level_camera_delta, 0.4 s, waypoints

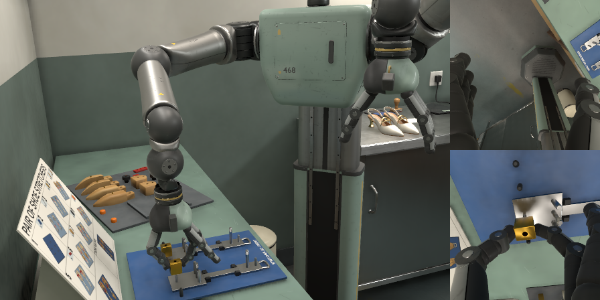R -132 512 866, 1 100 1, 97 -1 24, 19, tips 0 -19 144, 23 78 145, 0 17 146, -23 89 140. L 289 222 780, 0 100 0, -89 0 45, 126, tips 0 76 145, 23 -74 147, 0 -74 147, -23 -74 147. Base. Camera 1429, -1 29 96, 100 4 0

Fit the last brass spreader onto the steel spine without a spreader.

R500506501500500500485t500520491i500500500m500471486r500500500 L500500500500500500500 B500500500
